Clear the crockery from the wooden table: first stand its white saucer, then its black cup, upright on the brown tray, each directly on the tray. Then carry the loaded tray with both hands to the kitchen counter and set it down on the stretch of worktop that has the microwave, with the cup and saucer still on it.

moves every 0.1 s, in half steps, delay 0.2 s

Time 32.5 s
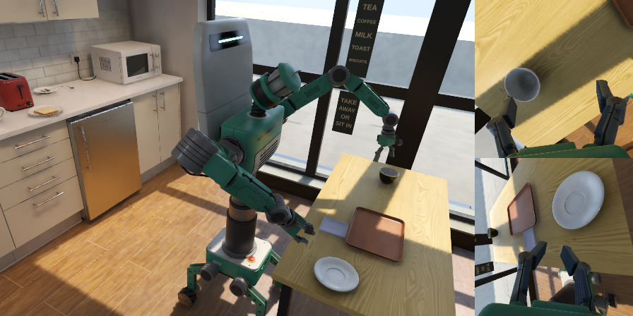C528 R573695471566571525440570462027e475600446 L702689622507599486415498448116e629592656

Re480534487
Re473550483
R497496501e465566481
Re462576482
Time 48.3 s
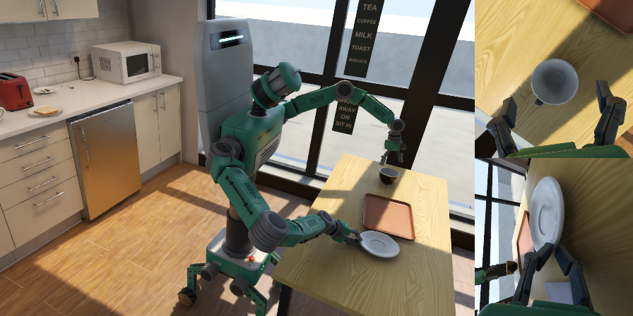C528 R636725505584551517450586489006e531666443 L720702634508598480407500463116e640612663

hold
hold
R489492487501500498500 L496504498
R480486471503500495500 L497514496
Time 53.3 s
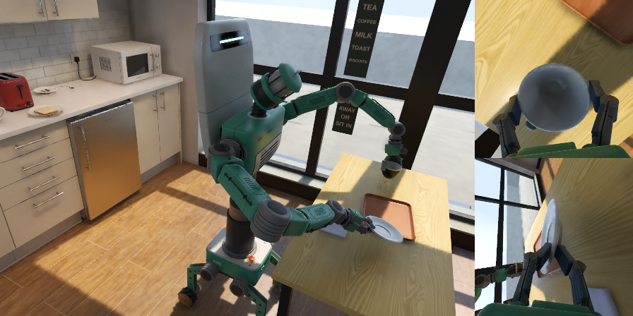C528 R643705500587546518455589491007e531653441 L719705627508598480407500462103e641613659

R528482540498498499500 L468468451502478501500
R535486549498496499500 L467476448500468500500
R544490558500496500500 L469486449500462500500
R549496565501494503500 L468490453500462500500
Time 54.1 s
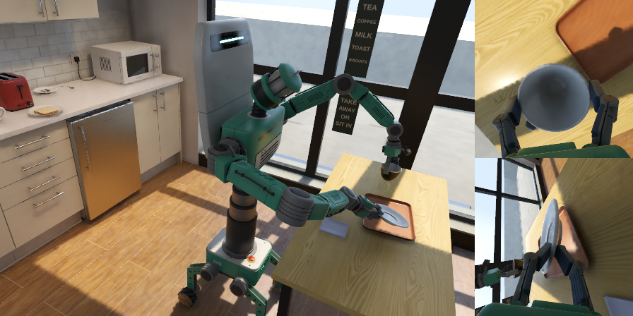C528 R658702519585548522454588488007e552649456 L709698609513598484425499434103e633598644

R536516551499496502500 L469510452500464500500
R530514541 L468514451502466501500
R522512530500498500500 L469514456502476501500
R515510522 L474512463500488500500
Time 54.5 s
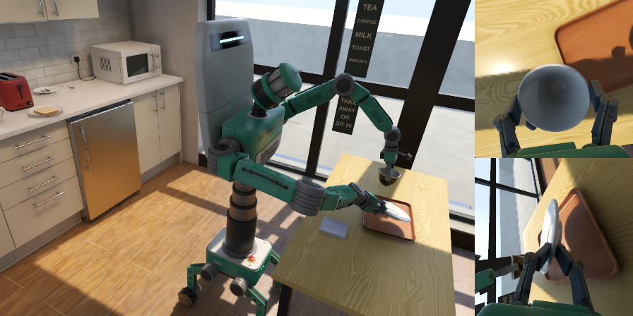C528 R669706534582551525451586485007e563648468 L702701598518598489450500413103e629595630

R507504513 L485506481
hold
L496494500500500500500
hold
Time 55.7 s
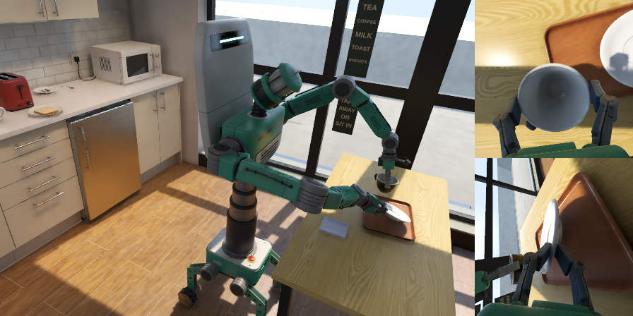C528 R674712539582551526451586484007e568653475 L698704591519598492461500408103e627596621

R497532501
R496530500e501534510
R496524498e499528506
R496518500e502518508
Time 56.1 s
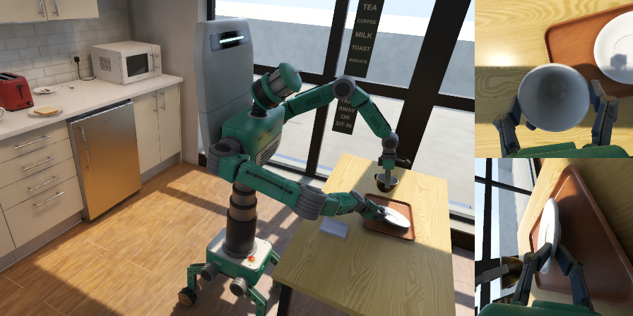C528 R674719539582551525451586485007e568660476 L698704591519598492461500408103e627596621

R497508501499500502510e502510508
R497502501499500502509e504506509
Re503500506
hold
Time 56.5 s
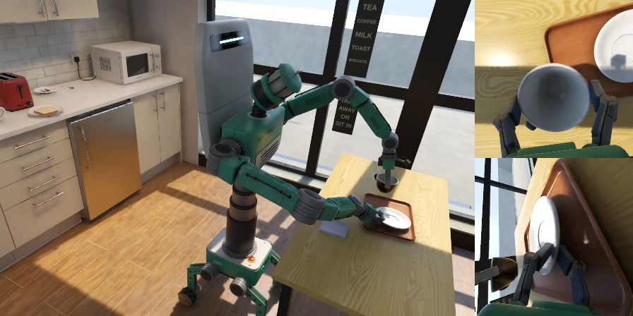C528 R674725539582551525451586485007e567665477 L698704591519598492461500408103e626596621

hold
hold
hold
hold
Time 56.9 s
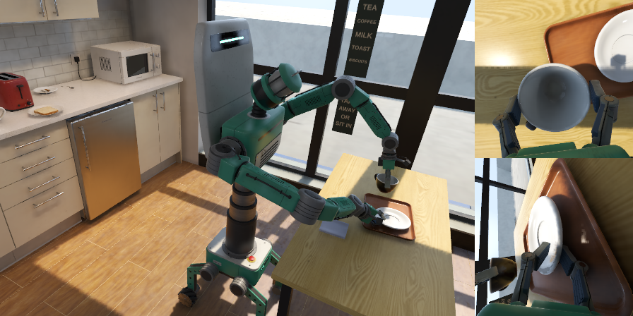C528 R674725539582551525451586485016e567665477 L698704591518598492461500408103e626596621

R484488496 L492496493
R471480491 L489496487
R460472485500498500500 L484496482
R457468483498494504500 L482496479
R461464476493484510500 L480498478501498498500
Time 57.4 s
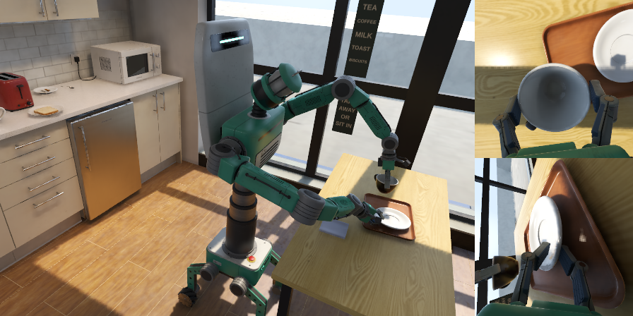C528 R672724539582552525451586485016e566664474 L697705590518598492461500408103e626596620

R467464473487476516500 L480498478
R472468469485472519500 L479500475
R473474470484472521500 L479504472
R479476468483472518500 L478508474
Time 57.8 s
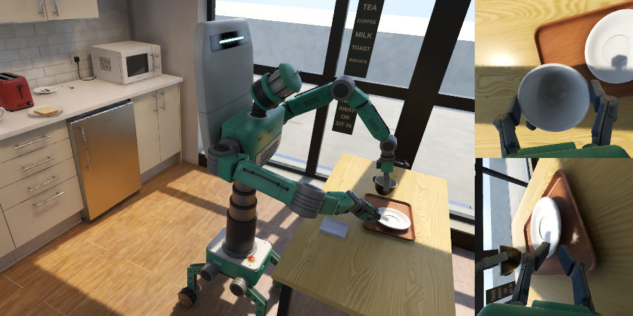C528 R664717534576558531448582475016e563648468 L694705585519598493462501408103e624596616

R482474465483474518500 L479510475
R483472464483474518500 L482512479498500499500
R483472464483474518503 L484514482
R480478466483472518500 L487516486
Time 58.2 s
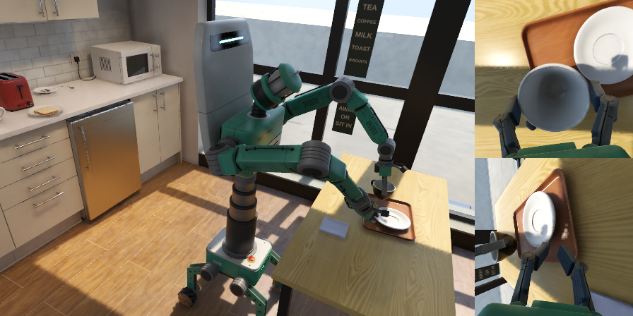C528 R659713527560571537445570455016e567617485 L690708579519598493462501408103e622597612

R479480468482472520500 L491516488
R478480465482472520500e509500539 L493514492
R478480465483472518500e507508513 L493512496
R475480462483474518500e505510498 L495510497
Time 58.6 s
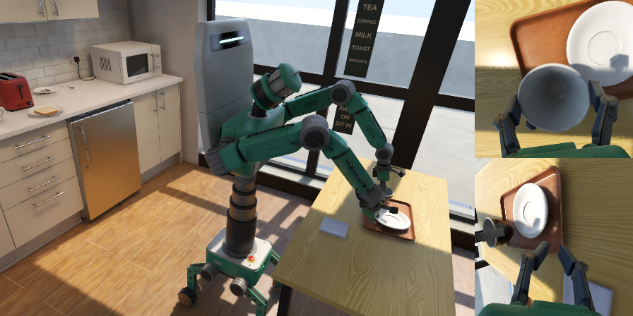C528 R656708520542582538447557436019e569606506 L688712576519598492462500408103e622599609

R474480461483474518500e505512496 L496508498
R473480458487476516500e505512496 L497504501
R473482462491482513500e505510496 L497504501501500498513
R483488477494490506500
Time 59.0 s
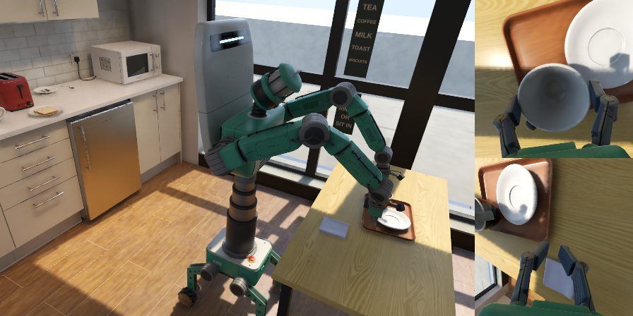C528 R652705513525590535454543422019e569606507 L687715575519598492462500408103e623601608

R492494493
hold
hold
hold
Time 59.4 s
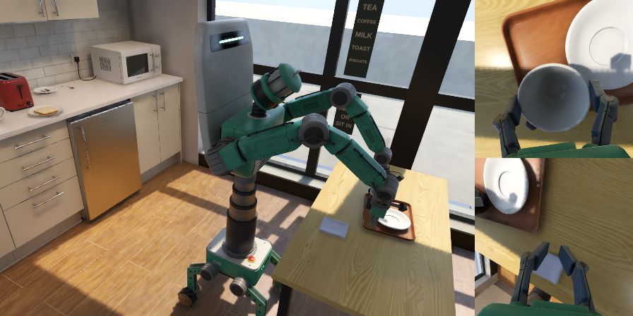C528 R648702507514594531460535415019e569605506 L687717575520598492462501408107e623602607

hold
hold
L496480498
L496462500499500502500
L496448503495500504500
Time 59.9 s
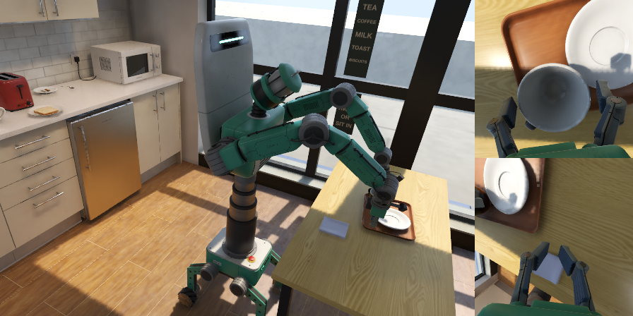C528 R648702507515594531460535415019e569605506 L687717575520598492462501408116e623602607

L494448506493502510473
L493456510489504517500
L489470512485506524460
L490478515480506528460
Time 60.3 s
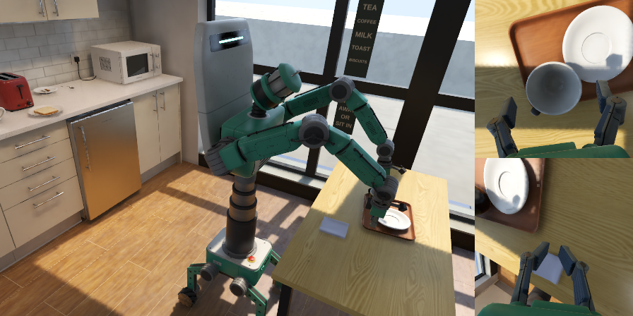C528 R648702507515594531460535415019e569605506 L687708576516598489461496408116e622597612

L486482517480506528460
L484486521481506526460
L484488521482506524462
L490492515490504515500
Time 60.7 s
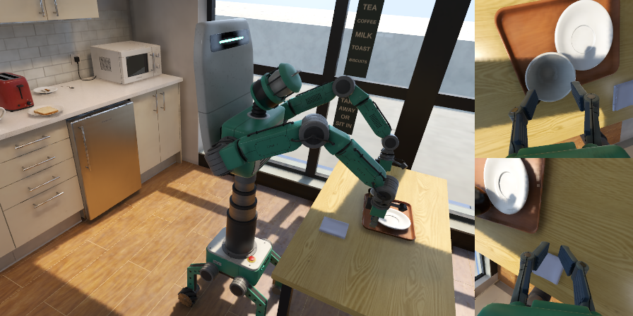C528 R648702507515594531460535415019e569606506 L684703580495597475460475412045e629597628

hold
hold
L495496497500500500500
hold
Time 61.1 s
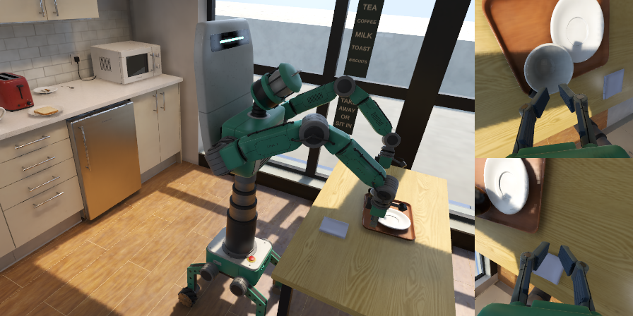C528 R648702507515594531460535415019e569606506 L683702582486594469460466415020e633599637

L497496501 B508506502
B520516506
B531525510
B534528511
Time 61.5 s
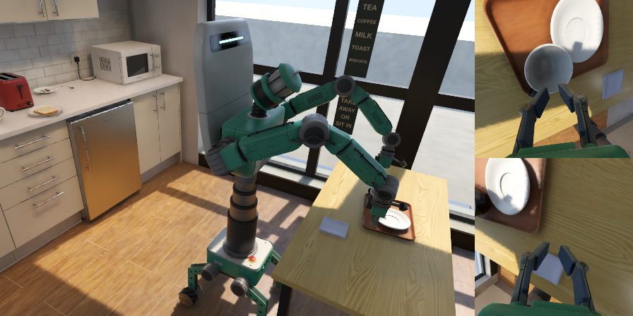C528 R650702507515594532461535415019e570605507 L684701583486594469461466415020e634599637

B531526510
B522517507
hold
hold
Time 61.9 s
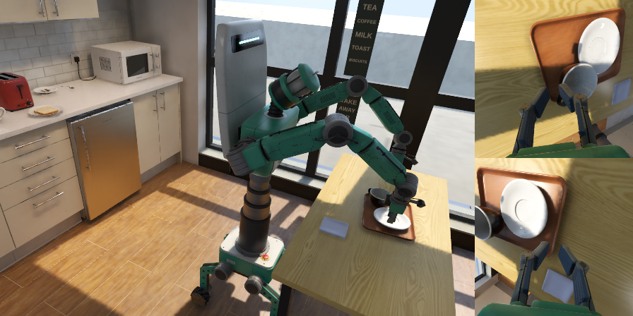C528 R669703515513594532463534414019e590606512 L702703591486594468463465414020e650600645

hold
hold
hold
hold
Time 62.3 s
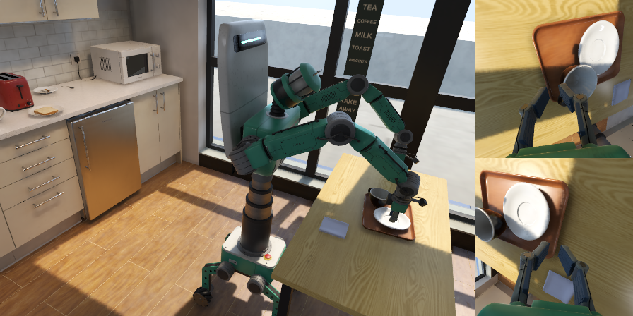C528 R671702516514594532463535414019e592605511 L703702592487594468464465414020e651599644

hold
hold
hold
hold
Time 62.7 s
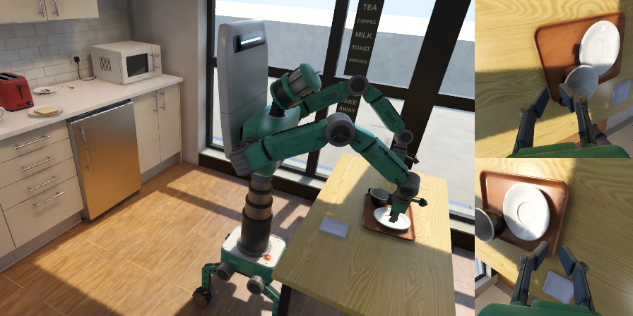C528 R671702516513594532463535414019e593606512 L704702592487594468464465414020e652599645

R497514496 L496514500
R497534496 L496532503
R499552497500498500500 L498550504
R501558498 L499556502501498498500
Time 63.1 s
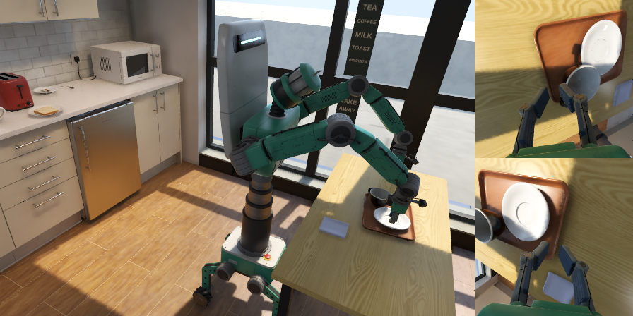C528 R671705516513594532463535414019e593606512 L703705593487594468464465414020e652600645

R502556505 L496556495
R502548513 L492548489
R501540514 L490540485500500500500
R502536513e512540491 L492536486
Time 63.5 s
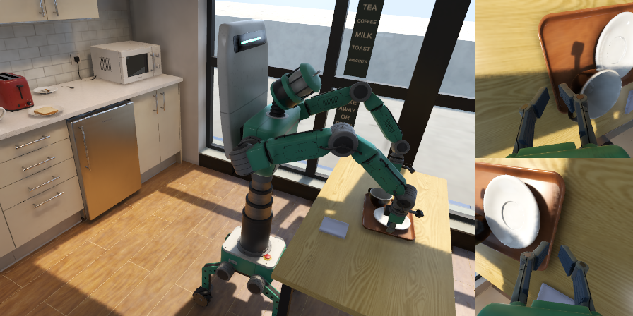C528 R672717516513594532464534413019e596614510 L703717592487594468464466413020e656607644

R500530512 L493530487
R502524508 L494524490
R501518507 L495516493
R499512506 L494510494
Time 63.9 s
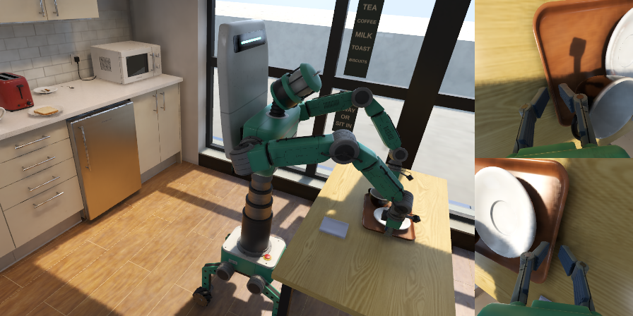C528 R673725519513594532464534413019e599621510 L702725589487594469464466413020e658613641

L495504497
R497500501
R497500501500498500500
R497500501500498500481 L498498499500500500480
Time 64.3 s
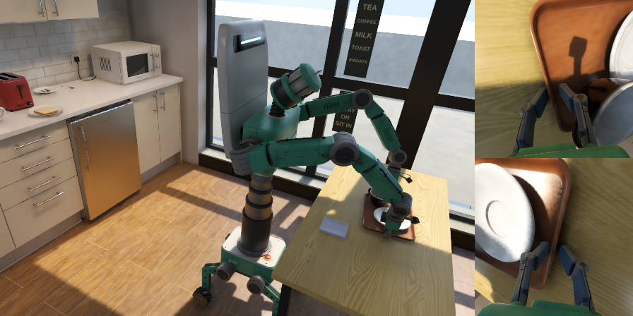C528 R674727520513594532464534413019e600623510 L702727589487594468464466413020e659615640

hold
hold
hold
L498494499
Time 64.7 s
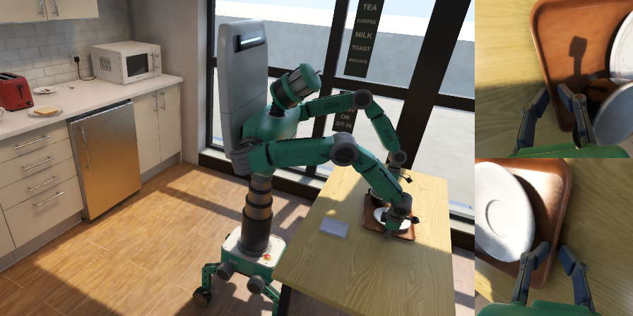C528 R674727520513594532465534413015e600624510 L702728589487594469464466413007e659615640

hold
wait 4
R497496501 L500492500
hold
hold
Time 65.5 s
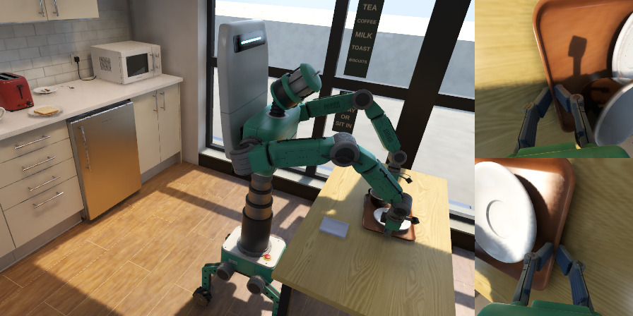C528 R674728520513594532465535413005e600624510 L702728589487594468464465413005e659615640

hold
R496486500 L496484500
R496476500 L496472500
R494460499 L494458499
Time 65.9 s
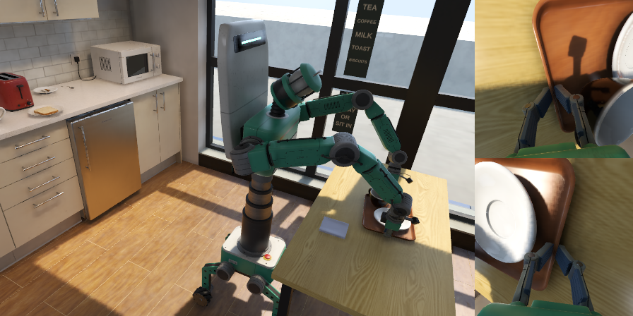C528 R674728520513594532465535413005e600624510 L702728589487594468464465413005e659616640

R488450498 L490450497
R482438495 L482436495
R475430491 L475428491
R464424487500500500500 L466422486
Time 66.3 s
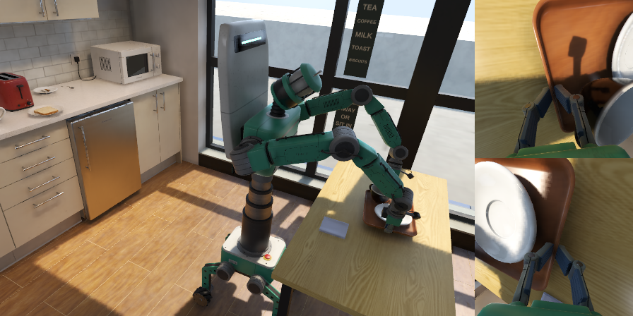C528 R673721520513594532465535413005e598618510 L701721589487594468464465413005e657610641

R452420483 L457420483
R444420481499502502500 L448420479502502501500
R436424479499502502500 L443422476
R432428479500502500500 L439426474502502501500
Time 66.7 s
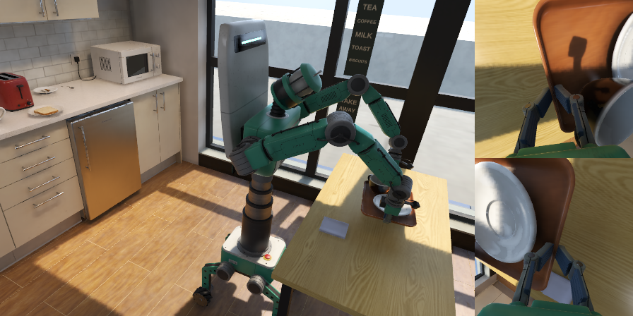C528 R665705517514594532464535413005e591603509 L694704585487594468464465413005e650598641

R430430478500502500500 L437428473501504498500
R430430478499502502500 L435430474
R430432478499502502500 L437432473502504501500
R434436480499502502500 L441434475
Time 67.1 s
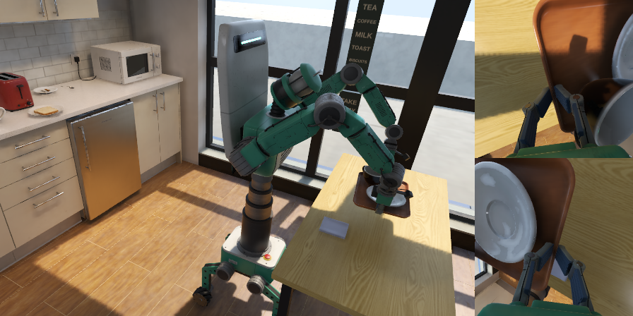C528 R653692513515594532463535414005e579587507 L683692581487594468462466414005e640585641

R440440481499502502500 L445438475
R448446483 L452444479500502500500
R457452488500502500500 L461452483
R469460490e475482509 L470460488
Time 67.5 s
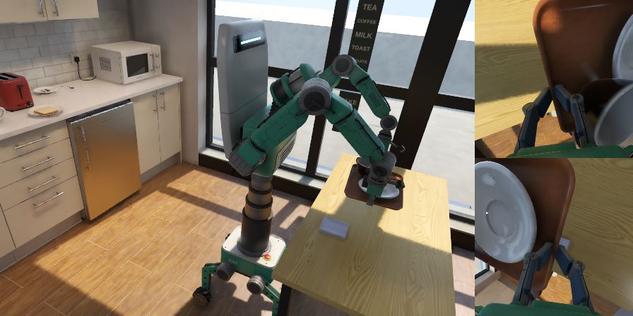C528 R638677508515594531460535415005e565575506 L670677575486594469460466415005e629576640

R477468492 L478466490
R488480498 L487480495
hold
L498496499
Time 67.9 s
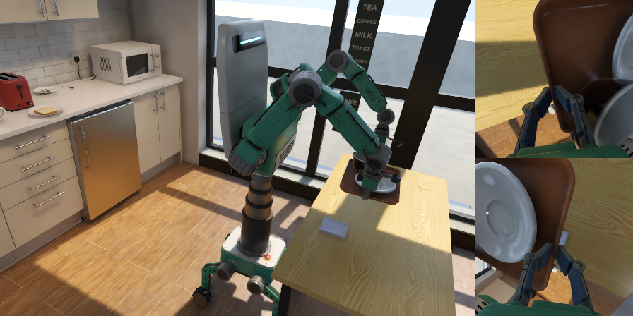C528 R632671506516594532460535416005e557570507 L664670573486594469459466415005e623571640

hold
R499496502 B500501501
B498502504
B496504510
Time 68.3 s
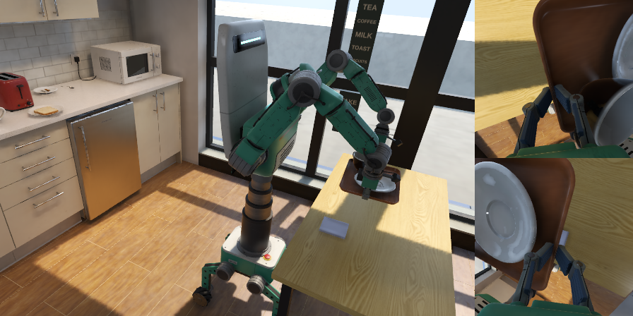C528 R632670506515594532460535416005e556569507 L664670573485594469459466415005e622571641

B493507517
B489510525
L499496506500500500500 B485513532
B482515539
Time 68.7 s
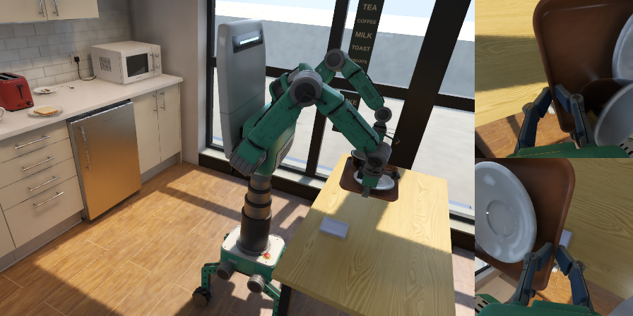C528 R634670511514594532463535414005e558569510 L663670579486594469463466414005e620571645

B480517546
B477519552
B474521558
L497494501 B472523563
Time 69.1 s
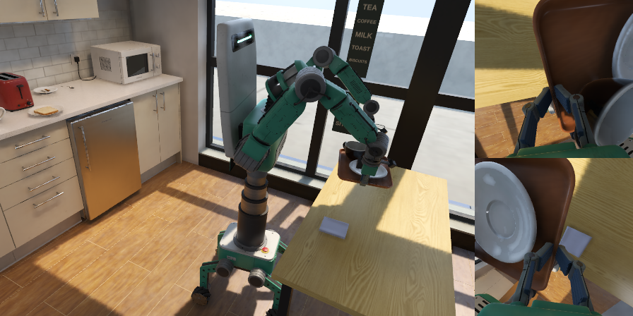C528 R638670534510594534474535410005e563569521 L660670605490594467473466410005e610571663

B470524568
B467526572
B465527576
B464528579
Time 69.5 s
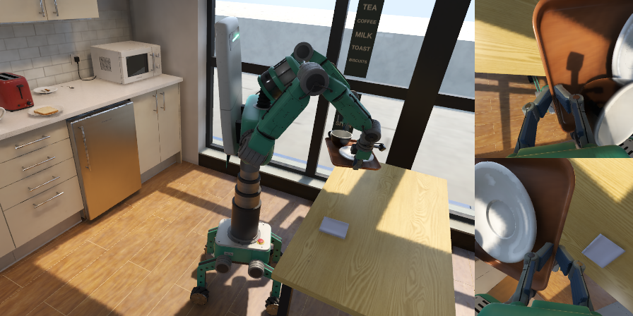C528 R641670568503594535491535407005e569569540 L648670642497594466491466406005e588571688

B463529581
B462530583
B462530585
B462530585
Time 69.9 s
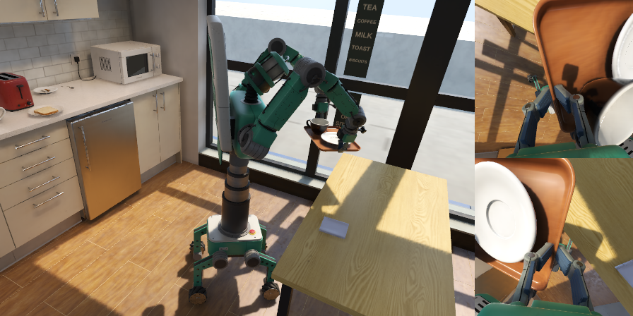C528 R634670610495594535514535407005e571569566 L623670684505594466514466407005e555571714

B462530585
B462530584
B462529582
B463529579
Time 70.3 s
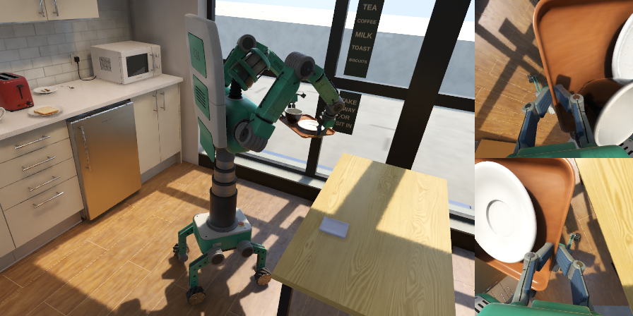C528 R619670648487594532534535413005e566569593 L592670717512594468534465413005e514571732

B465528578
B467526574
B468525570
B470524565
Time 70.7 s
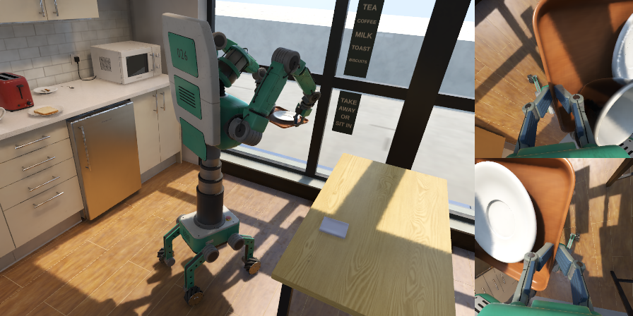C528 R593670682480594529554535423005e556569617 L551670743520594472554465423005e472571740

B473522560
B476520555
B479518549
B482515542
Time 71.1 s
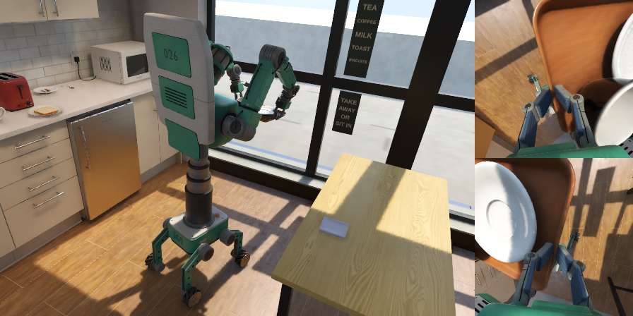C528 R567670706475594524568535436005e543569634 L513670757525594476568465435005e436571738

B485513535
B487511529
B490508521
B494505514
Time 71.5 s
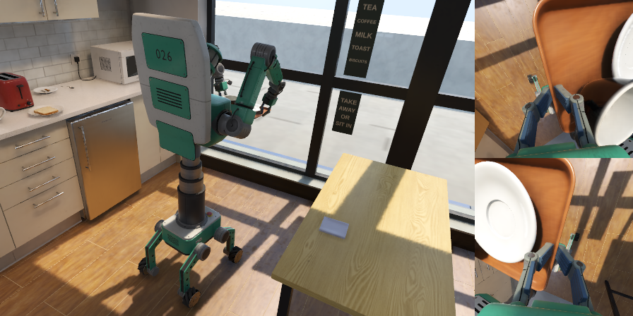C528 R547670718472594520576535445005e533569644 L487670762528594480576465445005e414571733

hold
B501501504
B505502507
B509504514
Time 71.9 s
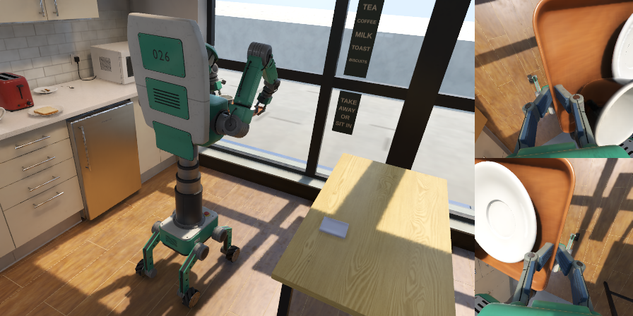C528 R540670722471594519578535449005e529569647 L478670763529594481578465448005e406571730

B512507521
B516509528
B520511534
B523512540
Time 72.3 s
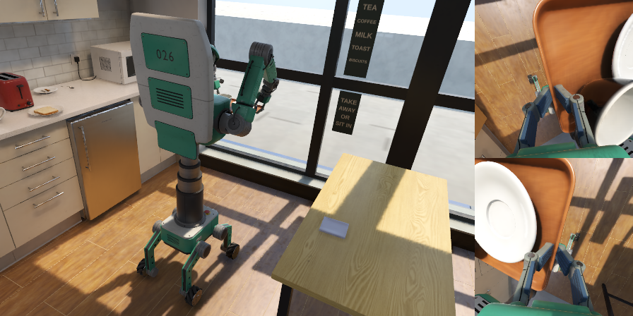C528 R538670728470594518580535452005e530569654 L475670767529594483581466451005e403571732

B526514546
B529516552
B532518557
B534520562
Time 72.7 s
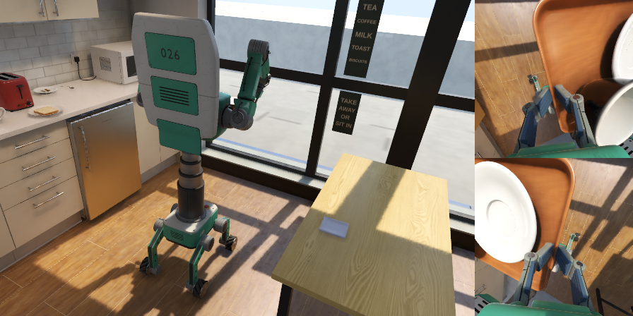C528 R526670754468594514586535463005e528569675 L458670783531594487586466463005e393571738

B537521567
B539523571
B541524574
B543525577
